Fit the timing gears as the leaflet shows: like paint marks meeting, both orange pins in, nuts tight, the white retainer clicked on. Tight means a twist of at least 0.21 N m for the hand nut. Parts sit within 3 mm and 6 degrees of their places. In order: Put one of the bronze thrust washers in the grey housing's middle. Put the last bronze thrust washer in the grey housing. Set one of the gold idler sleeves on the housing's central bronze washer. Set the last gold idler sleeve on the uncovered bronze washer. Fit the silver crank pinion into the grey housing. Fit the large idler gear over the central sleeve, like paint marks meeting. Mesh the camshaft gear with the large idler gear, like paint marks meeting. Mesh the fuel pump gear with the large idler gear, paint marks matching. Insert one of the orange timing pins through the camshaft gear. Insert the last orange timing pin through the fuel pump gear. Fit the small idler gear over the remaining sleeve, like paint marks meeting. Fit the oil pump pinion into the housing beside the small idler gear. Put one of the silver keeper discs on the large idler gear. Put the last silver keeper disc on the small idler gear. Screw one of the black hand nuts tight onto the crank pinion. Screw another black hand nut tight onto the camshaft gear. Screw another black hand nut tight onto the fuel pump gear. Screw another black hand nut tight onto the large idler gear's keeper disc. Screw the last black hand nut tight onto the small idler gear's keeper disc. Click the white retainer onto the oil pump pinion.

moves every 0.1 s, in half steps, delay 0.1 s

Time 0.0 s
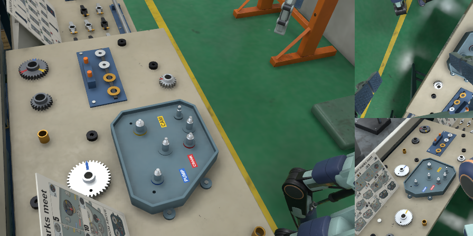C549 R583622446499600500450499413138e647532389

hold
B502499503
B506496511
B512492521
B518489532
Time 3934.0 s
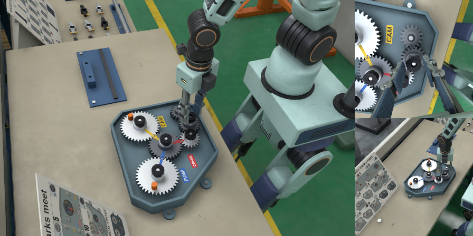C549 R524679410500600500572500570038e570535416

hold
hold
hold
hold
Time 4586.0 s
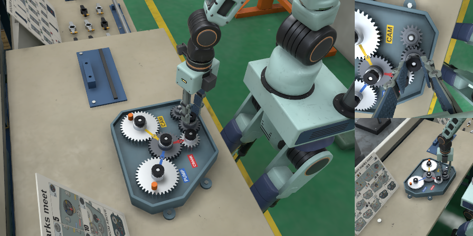C549 R524679410500600500572500570031e570534417

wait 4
R500500500500500500514
R500500500500500500509
hold
hold
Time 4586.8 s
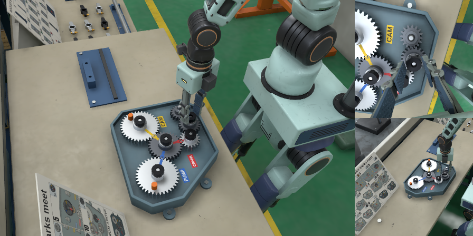C549 R524679410500600500572500570041e570534417

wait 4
R500500500500500500478
hold
hold
hold
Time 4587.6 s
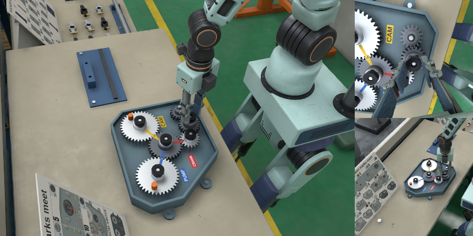C549 R524679410500600500572500570032e570534417

hold
hold
hold
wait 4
R500500500500500500515
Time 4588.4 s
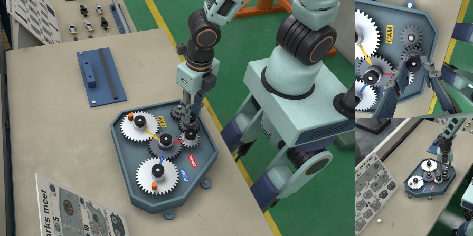C549 R524679410500600500572500570031e570534417

R500500500500500500509
hold
hold
hold
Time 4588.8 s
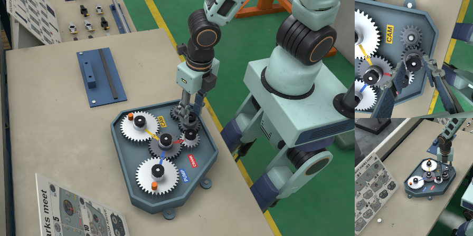C549 R524679410500600500572500570041e570534417

hold
hold
hold
R500500500500500500478
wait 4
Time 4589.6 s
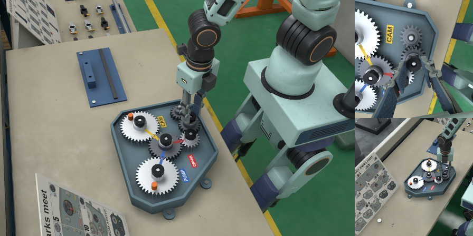C549 R524679410500600500572500570032e570534417

hold
hold
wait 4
R500500500500500500515
R500500500500500500509
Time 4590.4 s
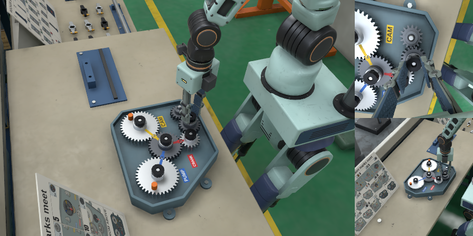C549 R524679410500600500572500570031e570534417

hold
hold
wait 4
R500500500500500500478
hold
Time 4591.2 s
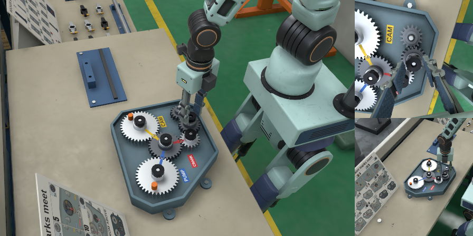C549 R524679410500600500572500570040e570534417

hold
hold
hold
hold
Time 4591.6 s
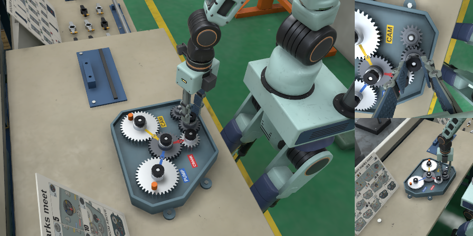C549 R524679410500600500572500570032e570534417

hold
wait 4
R500500500500500500515
R500500500500500500509
hold
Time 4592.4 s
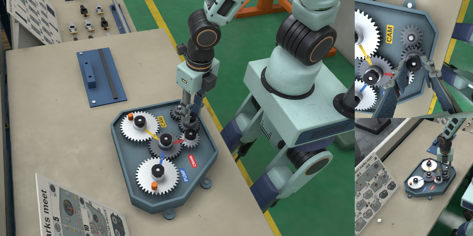C549 R524679410500600500572500570035e570534417

hold
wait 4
R500500500500500500478
hold
hold
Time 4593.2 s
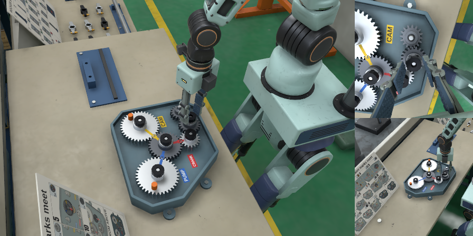C549 R524679410500600500572500570039e570534417

hold
hold
hold
hold
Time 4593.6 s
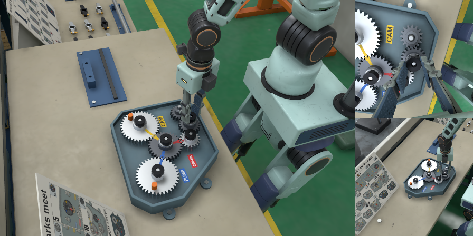C549 R524679410500600500572500570031e570534417

hold
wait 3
R500500500500500500514
R500500500500500500509
hold
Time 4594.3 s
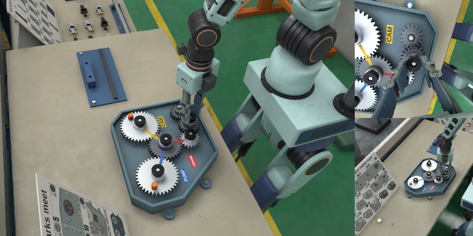C549 R524679410500600500572500570037e570534417

hold
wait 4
R500500500500500500478
hold
hold
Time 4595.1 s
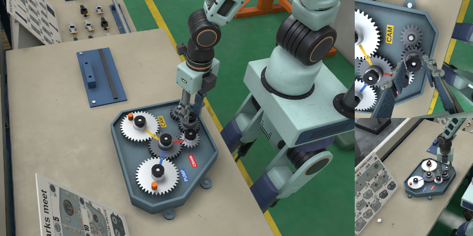C549 R524679410500600500572500570036e570534417

hold
hold
hold
hold
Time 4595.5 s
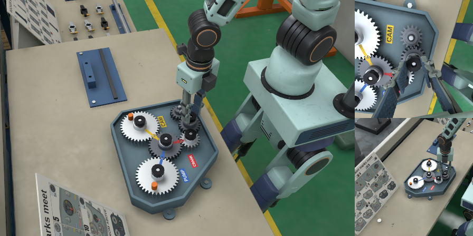C549 R524679410500600500572500570031e570534417

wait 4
R500500500500500500514
R500500500500500500509
hold
hold
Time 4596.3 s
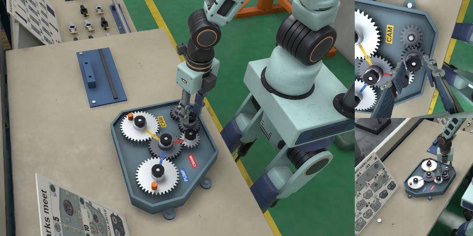C549 R524679410500600500572500570040e570534417

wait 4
R500500500500500500478
hold
hold
hold
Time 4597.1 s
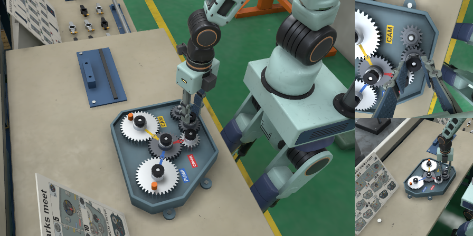C549 R524679410500600500572500570032e570534417

hold
hold
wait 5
R500500500500500500514
R500500500500500500509
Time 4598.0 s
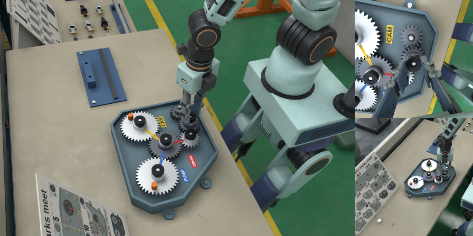C549 R524679410500600500572500570031e570534417

hold
hold
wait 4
R500500500500500500478
hold
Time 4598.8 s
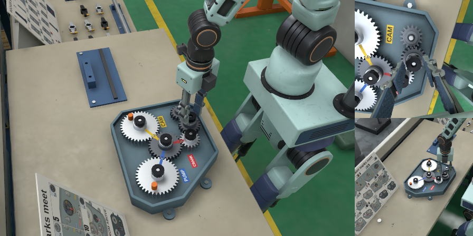C549 R524679410500600500572500570041e570534417

hold
hold
hold
hold
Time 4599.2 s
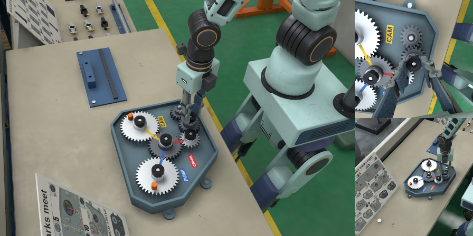C549 R524679410500600500572500570032e570534417

hold
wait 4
R500500500500500500514
R500500500500500500509
hold
